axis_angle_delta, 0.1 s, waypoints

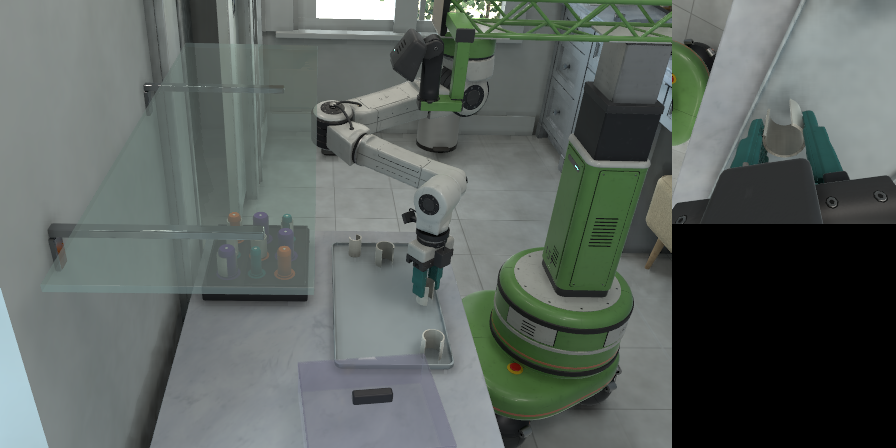R 445 447 60, -1 0 -100, 78 63 0, 36. Base. Camera 678 1599 929, -2 -85 -53, -100 1 3

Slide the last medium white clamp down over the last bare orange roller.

position: 3.0 -0.6 3.1; rotation: 0.55 -0.76 0.34 0.2; gripper: 2.7
base: 0.0 0.0 0.0
